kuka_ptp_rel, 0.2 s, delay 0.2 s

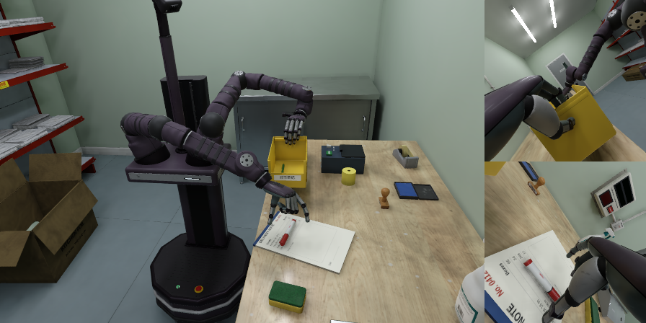R joints -47 88 30 58 -96 18 34, 455 562 68, 34 19 -92, 5 97 22, 81, tips 15 -24 138, 15 109 141, 7 35 80, -9 32 70, -22 32 62. L joints 3 -69 -74 107 8 80 -99, 23 535 172, 65 -14 -75, -73 15 -67, 2, tips 15 -32 139, 22 -52 140, 5 -46 141, -12 -45 136, -27 -56 120. Torso joints 573. Camera 1359 629 774, -86 -20 -46, -19 98 -7

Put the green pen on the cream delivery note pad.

R: PTP_REL {A1 -0.06, A2 -3.28, A3 3.16, A4 3.17, A5 5.17, A6 2.68, A7 -5.41}
R: GRIP(63.8)
R: SET_thumb({thumb_x 0.0, thumb_y 5.7, thumb_z -0.1})
R: SET_index({index_x 0.0, index_y -7.2, index_z 0.0})
L: GRIP(0.0)
L: SET_thumb({thumb_x 0.9, thumb_y 0.4, thumb_z 0.2})
L: SET_index({index_x -0.5, index_y -1.2, index_z 1.1})
L: SET_ring({ring_x -0.4, ring_y -1.1, ring_z 0.8})
